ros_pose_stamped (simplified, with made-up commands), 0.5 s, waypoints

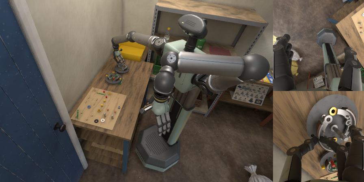R 151 -837 99, -5 13 -99, -46 88 14, 1, tips 0 -10 143, 23 78 145, 0 9 145, -23 78 145. L 493 264 547, 0 0 -100, 0 -100 0, 126, tips 0 76 145, 23 -74 147, 0 -74 147, -23 -74 147. Base. Camera 821 558 1135, -41 -59 -70, -86 51 8
right_pose: {position: {x: 0.1513, y: -0.8370, z: 0.0992}, orientation: {x: 0.238, y: -0.969, z: -0.070, w: 0.010}}
right_gripper: {position: 0.0006}
right_thumb: {thumb_x: 0.0000, thumb_y: -0.0096, thumb_z: 0.1433}
right_index: {index_x: 0.0230, index_y: 0.0779, index_z: 0.1454}
right_middle: {middle_x: 0.0000, middle_y: 0.0087, middle_z: 0.1448}
right_ring: {ring_x: -0.0230, ring_y: 0.0782, ring_z: 0.1447}
left_pose: {position: {x: 0.4929, y: 0.2644, z: 0.5468}, orientation: {x: -1.000, y: 0.000, z: 0.001, w: 0.000}}
left_gripper: {position: 0.1261}
left_thumb: {thumb_x: 0.0000, thumb_y: 0.0757, thumb_z: 0.1449}
left_index: {index_x: 0.0230, index_y: -0.0740, index_z: 0.1466}
left_middle: {middle_x: 0.0000, middle_y: -0.0740, middle_z: 0.1466}
left_ring: {ring_x: -0.0230, ring_y: -0.0740, ring_z: 0.1466}
base: {forward: 0.0000, left: 0.0000, turn_left: 0.000}

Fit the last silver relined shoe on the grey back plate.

right_pose: {position: {x: 0.1517, y: -0.8377, z: 0.0975}, orientation: {x: 0.239, y: -0.969, z: -0.068, w: 0.010}}
right_gripper: {position: 0.0000}
right_thumb: {thumb_x: 0.0000, thumb_y: 0.0066, thumb_z: 0.1350}
right_index: {index_x: 0.0230, index_y: 0.0781, index_z: 0.1446}
right_middle: {middle_x: 0.0000, middle_y: -0.0173, middle_z: 0.1298}
right_ring: {ring_x: -0.0230, ring_y: 0.0779, ring_z: 0.1448}
left_pose: {position: {x: 0.4930, y: 0.2646, z: 0.5466}, orientation: {x: -1.000, y: 0.000, z: 0.001, w: 0.000}}
